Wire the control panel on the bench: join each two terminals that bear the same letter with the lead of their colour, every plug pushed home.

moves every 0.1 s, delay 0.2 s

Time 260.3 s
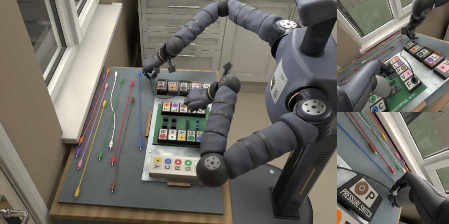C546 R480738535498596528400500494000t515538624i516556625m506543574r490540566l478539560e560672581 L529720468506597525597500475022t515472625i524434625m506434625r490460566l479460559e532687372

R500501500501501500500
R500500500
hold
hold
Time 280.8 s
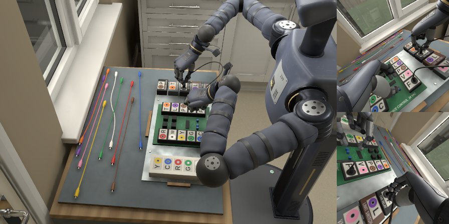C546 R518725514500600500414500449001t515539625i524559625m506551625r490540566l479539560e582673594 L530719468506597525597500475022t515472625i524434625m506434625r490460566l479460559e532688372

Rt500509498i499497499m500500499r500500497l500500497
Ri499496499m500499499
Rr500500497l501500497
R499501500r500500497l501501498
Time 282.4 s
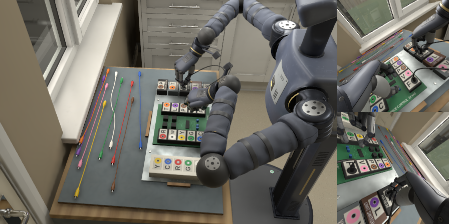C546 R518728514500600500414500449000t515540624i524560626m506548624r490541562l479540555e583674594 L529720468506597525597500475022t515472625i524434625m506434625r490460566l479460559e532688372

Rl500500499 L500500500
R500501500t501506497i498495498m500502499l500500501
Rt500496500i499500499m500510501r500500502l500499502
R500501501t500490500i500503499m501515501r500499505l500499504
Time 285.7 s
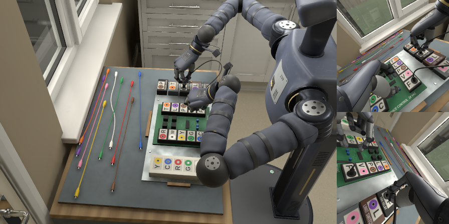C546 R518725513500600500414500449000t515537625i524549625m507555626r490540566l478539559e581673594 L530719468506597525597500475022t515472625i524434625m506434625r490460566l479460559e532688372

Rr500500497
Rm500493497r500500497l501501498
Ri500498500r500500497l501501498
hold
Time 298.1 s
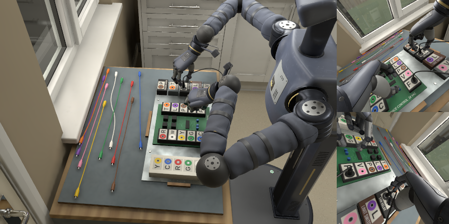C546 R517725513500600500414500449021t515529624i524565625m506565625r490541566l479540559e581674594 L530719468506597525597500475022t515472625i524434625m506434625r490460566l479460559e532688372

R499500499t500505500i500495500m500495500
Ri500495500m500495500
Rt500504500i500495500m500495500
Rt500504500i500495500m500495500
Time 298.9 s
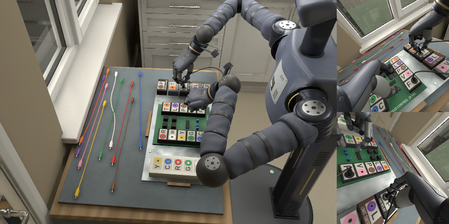C546 R516725512500600500414500449005t515536625i524556626m506555625r490541566l479540559e580674593 L530719468506597525597500475022t515472625i524434625m506434625r490460566l479460559e532688372

Rm500494500
Rt500504499i500497499m500499499
Rt501509498i499494499m500497498r500500498l500500499
Rr500500497l500500497
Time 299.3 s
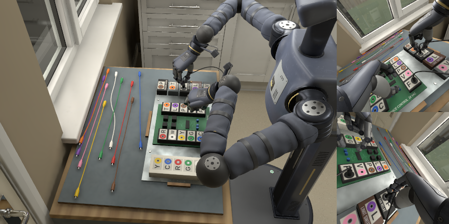C546 R516725512500600500414500449004t515534625i524555626m506550626r490541566l479540559e580674593 L530719468506597525597500475022t515472625i524434625m506434625r490460566l479460559e532688372

Rt500509497i499495498
Rt500508498i499494498m500498499r500500497l501500498
Rr500500497l501501498
Ri498494498l500501498
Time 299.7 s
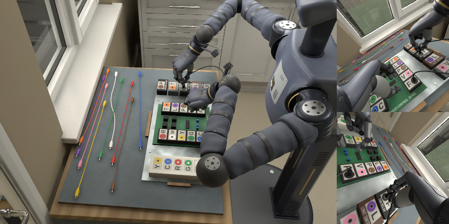C546 R516725512500600500414500449000t515537624i524554626m506548625r490541563l478540557e580674593 L530719468506597525597500475022t515472625i524434625m506434625r490460566l479460559e532688372

Rr500501497l500500498
R501501501t501508498m499498499r500501498l500500499
R502502502
R502503502
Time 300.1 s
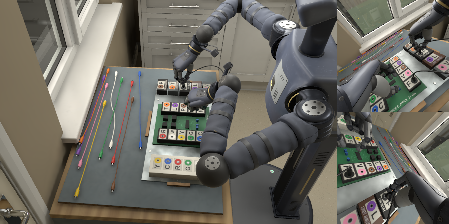C546 R516725512500600500414500449000t515537624i524554626m506547624r490541560l479540554e580673593 L530719468506597525597500475022t515472625i524434625m506434625r490460566l479460559e532688372

R503504502m500499500
R503505501
R502506501
hold
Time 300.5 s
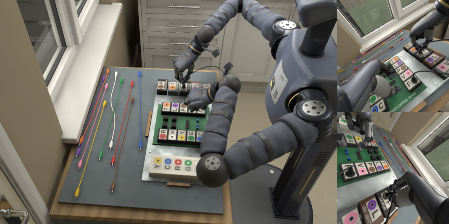C546 R517725513500600500414500449000t514538624i524554626m506546624r490541559l478540554e581674594 L530719468506597525597500475022t515472625i524434625m506434625r490460566l479460559e532688372

R500506501
hold
hold
R500507503
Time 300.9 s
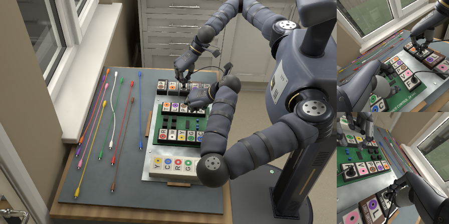C546 R517725513499600500414499449000t515537624i524553626m506546624r490541559l478540554e582674594 L530719468506597525597500475022t515472625i524434625m506434625r490460566l479460559e532688372

R499508503
R500510503
R501512502
hold
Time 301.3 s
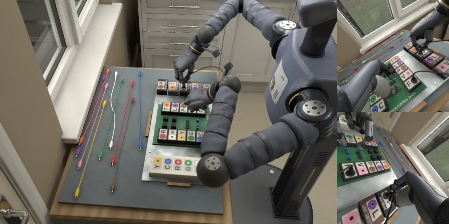C546 R517726513499600499414499449000t515537624i524554626m506546624r490541559l478540554e582674594 L530719468506597525597500475022t515472625i524434625m506434625r490460566l479460559e532688372

R501510502
hold
hold
R501505501
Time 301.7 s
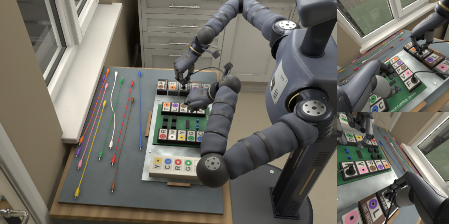C546 R517727513499600500414499449000t515537624i524554626m506545623r490541559l478540554e582674594 L530719468506597525597500475022t515472625i524434625m506434625r490460566l479460559e532688372

R500503500i498493498r500500501
R500502500t501504499i499497499m501505501r500500502l500500501
R500501500t501496500i500505500m501513502r500499504l501498503
R501500500t501491500i501512500m501518502r500499505l501498503
R500498500t500491500i500512500m501518502r500499505l501499503
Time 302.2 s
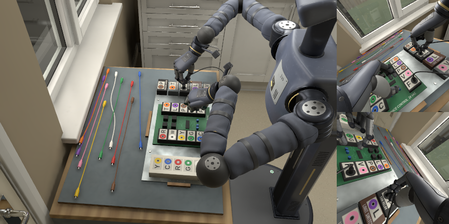C546 R517727513500600500414500449000t515537624i525554626m506547623r490541561l478540555e582674594 L530719468506597525597500475022t515472625i524434625m506434625r490460566l479460559e532688372

R500496500t500494500i499508499m500510500r500500502l500500502
R500495500i499502499m499503500r500500501
R500494501l500500501
R499493504i500499500m500499500
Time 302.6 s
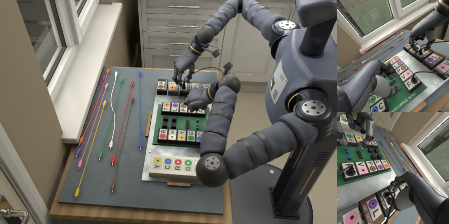C546 R517726513500600500414500449023t515529624i524566626m507566625r490540566l479539558e582674594 L530719468506597525597500475022t515472625i524434625m506434625r490460566l479460559e532688372

R497493510
R495492515
R497491520
R499491524
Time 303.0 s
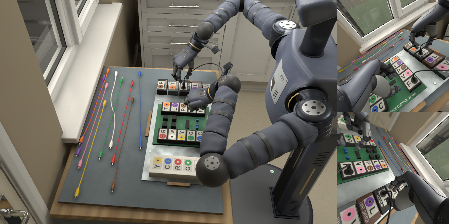C546 R516723516500600500414500449023t515528624i524565625m506566625r490540566l479539559e583673595 L530719468506597525597500475022t515472625i524434625m506434625r490460566l479460559e532688372

R503491527
R506490527
R507491522
R505494515
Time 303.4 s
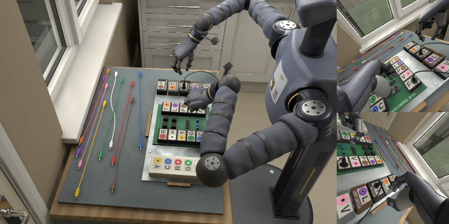C546 R517719527500600500414500449023t515528624i524565625m506566625r490540566l479539559e591672597 L530719468506597525597500475022t515472625i524434625m506434625r490460566l479460559e532688372

R502497508
hold
hold
hold
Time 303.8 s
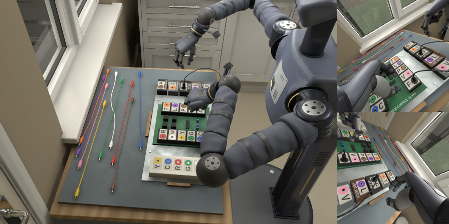C546 R518716533500600500414500449023t515528624i524565625m506565625r490540566l479539559e599671599 L530719468506597525597500475022t515472625i524434625m506434625r490460566l479460559e532688372

hold
hold
hold
hold
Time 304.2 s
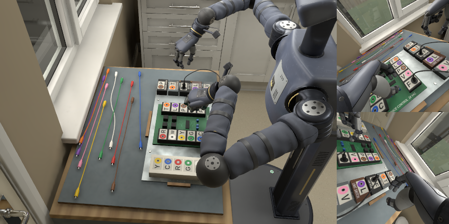C546 R518716533500600500414500449023t515528624i524565625m506565625r490540566l479539559e598671599 L530719468506597525597500475022t515472625i524434625m506434625r490460566l479460559e532688372

hold
Lt500503500i500496501m500502499
Lt500513502i498484503m499513489
Lt500528501i497471501m499521472
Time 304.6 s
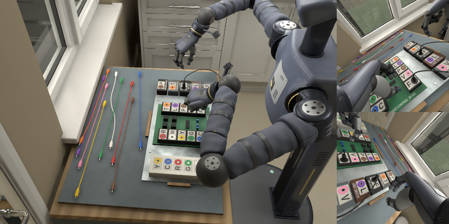C546 R518716533500600500414500449023t515528624i524565625m506565625r490540566l479539559e598671599 L530719468506597525597500475023t515472625i524434625m506434625r490460566l479460559e532688372

Lt500534498i494468497m500518459
Lt500527497i494477496m501508468
Li495489497m501500481
Lm501500491
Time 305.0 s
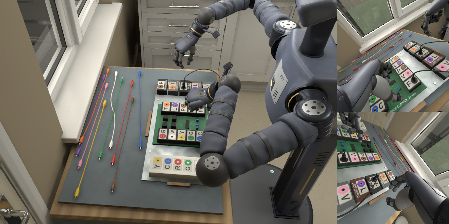C546 R518716533500600500414500449023t515528624i524565625m506565625r490540566l479539559e598671599 L530719468506597525597500475059t515503625i519401626m505457588r490460566l479460559e532688372

hold
hold
Lm500500499
hold
hold
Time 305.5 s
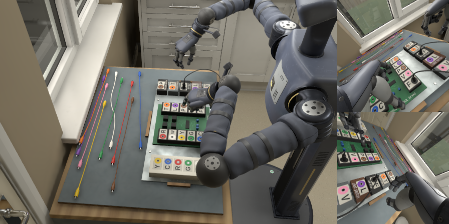C546 R518716533500600500414500449023t515528624i524565625m506565625r490540566l479539559e598671599 L530719468506597525597500475071t515512623i516395624m506457574r490460566l479460559e532688372

hold
Rt500496501i500506502m499496498
Rt499484502i497519503m499484486
Rt500470501i497531501m499478467
Rt500467498i494531497m500483460
Rt501476496i494520495m501496471
Rt500488497i495509497m501500485
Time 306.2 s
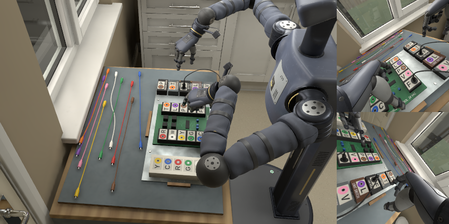C546 R518716533500600500414500449048t515505627i521592628m505545600r490540566l479539559e598671599 L530719468506597525597500475071t515512623i516395624m506457574r490460566l479460559e532688372

Rm500500494
Rm500500495
hold
hold
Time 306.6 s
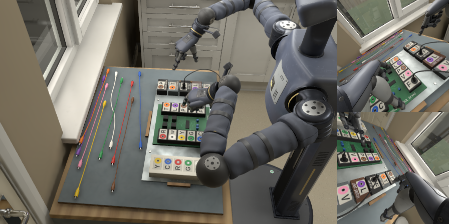C546 R518716533500600500414500449071t515488623i516605624m506543577r490540566l479539559e598671599 L530719468506597525597500475071t515512623i516395624m506457574r490460566l479460559e532688372

hold
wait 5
R498493500501501500500t500506501i499494501 L498493499499499500500t500487502i499512502
R496486501502502501500t500511501i499489501 L495484498497498500500t500482502i499518502
R493475501503503501500t500515501i500488501e492492498 L492471497495497500500t500484501i500515501
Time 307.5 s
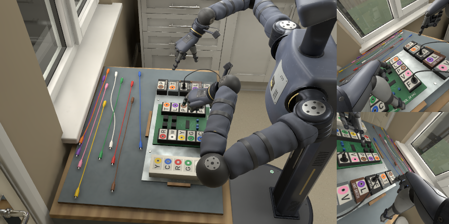C546 R518716533500600500414500449071t515488623i515605624m506543574r490540566l479539559e598671599 L530719468506597524597500475071t515512623i516395624m506457574r490460566l479460559e532688372

R490467502504505501500t500513500i500491499e486489496 L489462495493496500500t500489500i500511500
R485465503505506502500t500512500i500490500e482488495 L485460493491495501500t500488500i500510500
R481470503506506502500t500513500i500488500 L480464491489495501500t500486500i500511500
R473480505506506502500t500513500i500488500 L472476487489495501500t500488500i500511500e500462499
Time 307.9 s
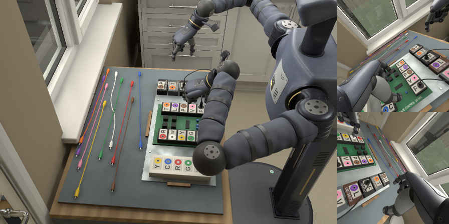C546 R515704534498600505411501455047t515505624i515590625m506543574r490540566l479539559e594668598 L525706466505599517598499480041t515492625i515415626m506457574r490460566l479460559e529678375

R465491507506507502500t500511500i500489500 L464489482489494500500t500491500i500512500e503471494
R460500508507508502500t500509500i500488500 L459499478489493501500t500491500i500512500e503487494
R458506509507507502500t500508500i500488500 L456506477489494501500t500492500i500507500e502495497
R457509509507507503500t500509500i500494500 L455508478489494501500t500496500i500504500
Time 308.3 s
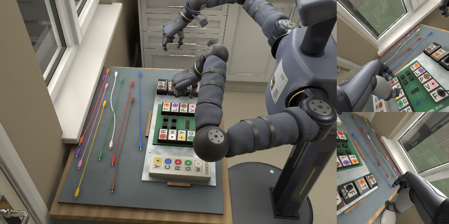C546 R502697537497599514407502464025t515520624i515575626m506543574r490540566l479539559e584664595 L512697459503600500599497489019t515478625i515430626m506457574r490460566l479460559e529664377

R459510509507507503500t500503500i500495500 L457510479489494501500t500499499i500503499
R463517508506507503500t500504500 L462517481489494501500t501495498i501508498m500500499r500500499l500500499
R467524507506507503500t500503499i500494499 L466524483490495501500t500498500i500501500m500500501r499500500l500501500
R471531506506506503500t500502500i500499500 L470531485491495502500m500500501
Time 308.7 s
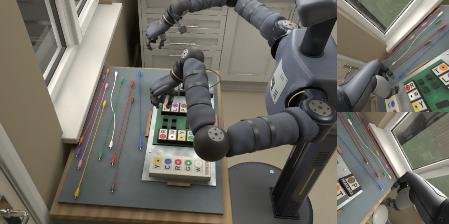C546 R483701541496597525403502474012t515528625i515566626m506543574r490540566l479539559e571664588 L493701449503599484600496499010t515472624i515437625m506457574r490460566l479460559e529663376

R474536506505505502500e482509487 L474536487491495502500r500500501
R477537505505505502500 L477537489491495501500i500498500e496510511
R480533504505505502500 L479533490492496501500i500499500
R486525503503504502500 L484524493494497501500
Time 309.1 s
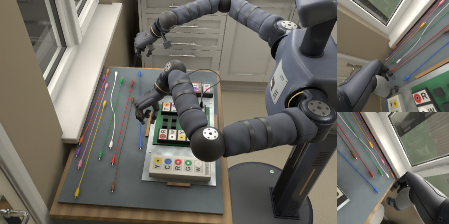C546 R471715544496594533401501484009t515530624i515564626m506543574r490540566l479539559e562667582 L480715442504595470600498507008t515470624i515437626m506457575r490460566l478461559e528668379

R491516502502502502500 L491516495497498501500
R496507501501501501500 L496507498
hold
hold
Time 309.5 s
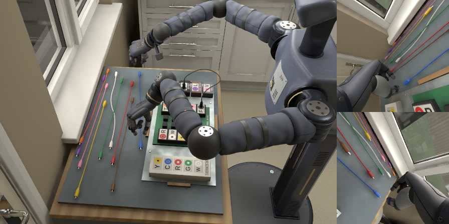C546 R465724545496593537401500489009t515530625i515564626m506543574r490540566l479539559e557671578 L474725439505593463599499511009t515470624i515436626m506457575r490460566l478461559e526671384

hold
hold
R500503499504500500500 L500502500496500499500
R500506498509501501500 L500505501491499499500
R501510497513501501500 L500509503486499498500
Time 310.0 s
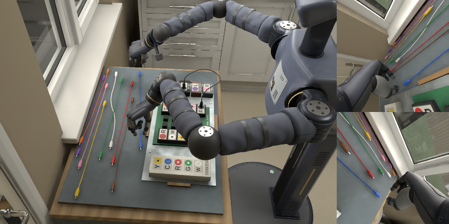C546 R465724545496593538401500489009t515530625i515564626m506543574r490540566l479539559e556672578 L474725439505593463599500511009t515470624i515436626m506457575r490460566l478461559e526672384

R501513496517501501500 L499512503483499498500
R501514496519502502500 L499513503482498498500
R501514495519502502500 L500513503481498498500
R500513496518502501500e484503479 L500513502481498497500
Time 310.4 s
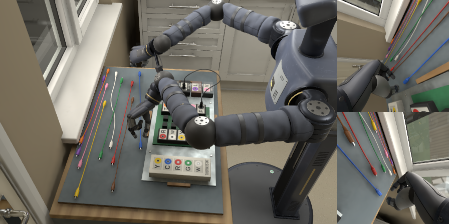C546 R465729545495582557400500490009t515530625i515564626m506543574r490540566l479539559e552673573 L474729439508582444599499513009t515470624i515436626m506457575r490460566l478461559e524673393

R500514497518502501500 L500514502482499497500
R501515497516501502500 L500515502484499498500
R502517497513501501500 L500516502487499499500
R500515499508501500500 L500514501493499499500
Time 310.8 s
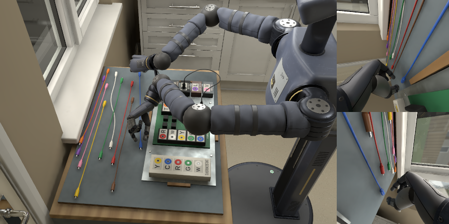C546 R465734544495564577400500493009t515530625i515564626m506543574r490540566l479539559e546675565 L474734439513563424599499516009t515470624i515436626m506457575r490460566l478461559e524675409

R500515499 L500514500497500500500
R500513500501500500500 L500513500
R501511500 L501512500
R501511500 L500510500
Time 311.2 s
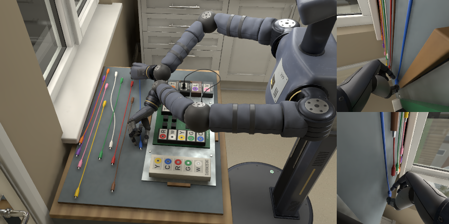C546 R465741544495556583400500494009t515530625i515564626m506543574r490540566l479539559e543680559 L474740439514555418599500517009t515470624i515436626m506457575r490460566l478461559e525681416

R500513501t501504500i501494500 L500511499t501496500i501505500
Rt501504500 L499512499t501495500
Rt501505500i501492499 Li501507500
Rt501506500i501490499 Lt501494500i501508499
